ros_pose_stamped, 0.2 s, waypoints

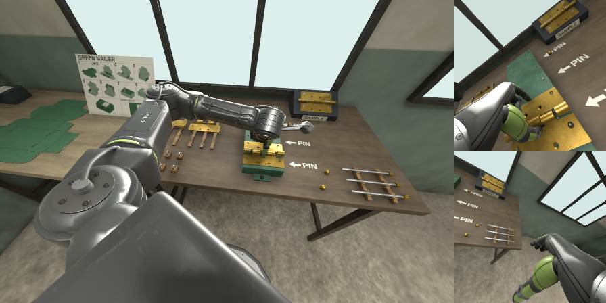R 396 -314 1118, 0 0 -100, 100 0 0, 96, tips 15 -12 123, 21 106 124, 4 106 125, -13 107 122, -28 104 102. L 478 170 879, 1 -7 -100, -85 -53 2, 38, tips 14 -11 124, 15 -83 125, 6 -45 63, -10 -43 56, -22 -42 51. Base. Head 37 50. Camera 83 46 1318, 51 39 -77, 60 -80 0
right_pose: {position: {x: 0.3961, y: -0.3140, z: 1.1177}, orientation: {x: -0.707, y: -0.707, z: 0.000, w: 0.001}}
right_gripper: {position: 0.0960}
right_thumb: {thumb_x: 0.0150, thumb_y: -0.0120, thumb_z: 0.1231}
right_index: {index_x: 0.0211, index_y: 0.1056, index_z: 0.1242}
right_middle: {middle_x: 0.0040, middle_y: 0.1063, middle_z: 0.1253}
right_ring: {ring_x: -0.0125, ring_y: 0.1067, ring_z: 0.1216}
right_little: {little_x: -0.0281, little_y: 0.1044, little_z: 0.1022}
left_pose: {position: {x: 0.4778, y: 0.1698, z: 0.8787}, orientation: {x: 0.875, y: -0.482, z: 0.022, w: 0.026}}
left_gripper: {position: 0.0381}
left_thumb: {thumb_x: 0.0143, thumb_y: -0.0109, thumb_z: 0.1244}
left_index: {index_x: 0.0154, index_y: -0.0833, index_z: 0.1255}
left_middle: {middle_x: 0.0062, middle_y: -0.0445, middle_z: 0.0629}
left_ring: {ring_x: -0.0099, ring_y: -0.0429, ring_z: 0.0558}
left_little: {little_x: -0.0217, little_y: -0.0416, little_z: 0.0512}
base: {forward: 0.0000, left: 0.0000, turn_left: 0.000}
head: {pan: 0.648, tilt: 0.871}

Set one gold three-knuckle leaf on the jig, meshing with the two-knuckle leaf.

right_pose: {position: {x: 0.3960, y: -0.3143, z: 1.1176}, orientation: {x: -0.707, y: -0.707, z: 0.001, w: 0.001}}
left_pose: {position: {x: 0.4779, y: 0.1698, z: 0.8778}, orientation: {x: 0.875, y: -0.482, z: 0.019, w: 0.031}}
left_gripper: {position: 0.0417}
left_thumb: {thumb_x: 0.0133, thumb_y: -0.0079, thumb_z: 0.1244}
left_index: {index_x: 0.0154, index_y: -0.0873, index_z: 0.1255}
left_middle: {middle_x: 0.0062, middle_y: -0.0446, middle_z: 0.0628}
left_ring: {ring_x: -0.0100, ring_y: -0.0431, ring_z: 0.0554}
left_little: {little_x: -0.0210, little_y: -0.0407, little_z: 0.0520}
base: {forward: -0.0001, left: 0.0000, turn_left: 0.000}
